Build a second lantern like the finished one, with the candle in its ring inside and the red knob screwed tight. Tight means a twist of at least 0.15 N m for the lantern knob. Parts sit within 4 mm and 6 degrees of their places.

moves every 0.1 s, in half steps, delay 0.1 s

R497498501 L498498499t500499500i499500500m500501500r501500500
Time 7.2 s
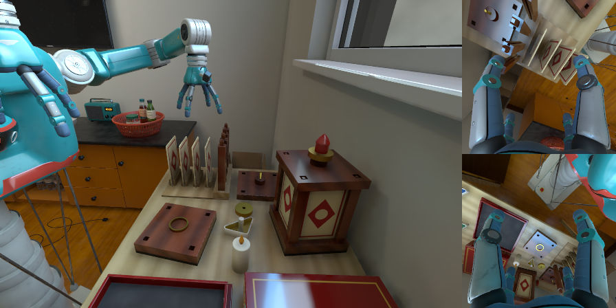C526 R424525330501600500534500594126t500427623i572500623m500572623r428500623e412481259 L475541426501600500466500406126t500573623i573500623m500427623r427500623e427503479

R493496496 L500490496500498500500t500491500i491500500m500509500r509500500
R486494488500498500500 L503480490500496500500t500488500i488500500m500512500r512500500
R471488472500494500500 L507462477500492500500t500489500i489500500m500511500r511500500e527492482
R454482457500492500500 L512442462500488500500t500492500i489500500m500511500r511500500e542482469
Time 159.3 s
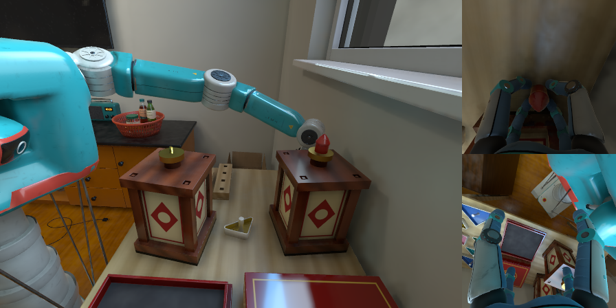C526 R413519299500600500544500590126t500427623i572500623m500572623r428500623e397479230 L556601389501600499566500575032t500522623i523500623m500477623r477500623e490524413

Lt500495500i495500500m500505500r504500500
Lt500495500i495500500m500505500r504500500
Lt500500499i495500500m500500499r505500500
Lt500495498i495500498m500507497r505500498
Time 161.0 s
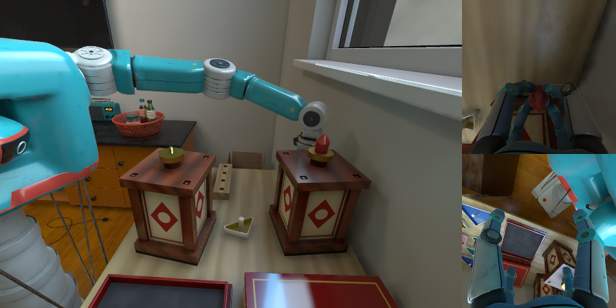C526 R413519299500600500544500590126t500427623i572500623m500572623r428500623e397479230 L555586389501600499566500575019t500515622i516500622m500483622r483500622e490517418

L474426512
L467430508
L462432501
L455438496499502502500
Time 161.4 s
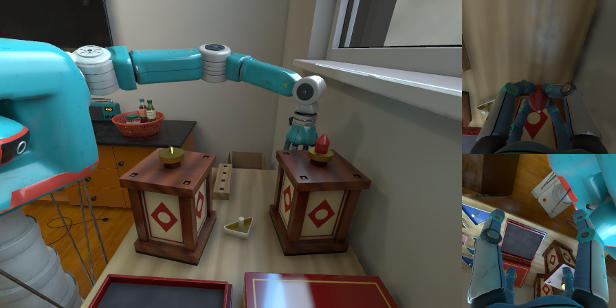C526 R413519299500600500544500590126t500427623i572500623m500572623r428500623e397479230 L549571392501600499566500575019t500515622i516500622m500483622r483500622e487507427

L449442490
L445444484500502500500
L433444478500502500500e476462530
L421444470499502502500
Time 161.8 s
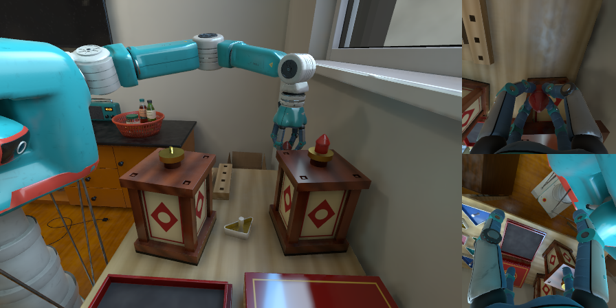C526 R413519299500600500544500590126t500427623i572500623m500572623r428500623e397479230 L538559389502600499567500574019t500515622i516500622m500483622r483500622e483500435

L415446464499504502500
L413452459
L410458456502504501500
L410462453
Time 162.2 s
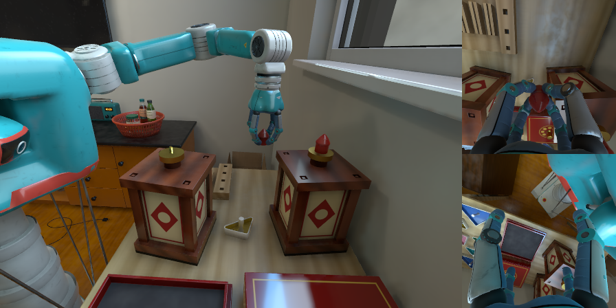C526 R413519299500600500544500590126t500427623i572500623m500572623r428500623e397479230 L519548380501600499569500572019t500515622i516500622m500483622r483500622e478493440

L411464454499504502500
L410468451
L409470450499504502500
L409470450
